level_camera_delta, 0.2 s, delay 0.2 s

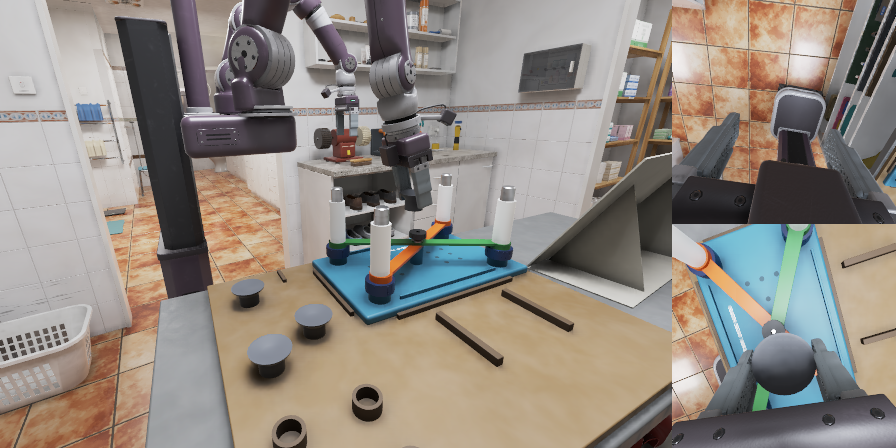R 152 154 608, 24 97 7, 31 -1 -95, 59. L 38 55 1196, 0 100 0, 43 0 -90, 94. Base. Camera 1192, -1 32 95, 100 2 0

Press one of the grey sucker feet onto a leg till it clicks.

R587464501501496499490 L501500499 B500500500
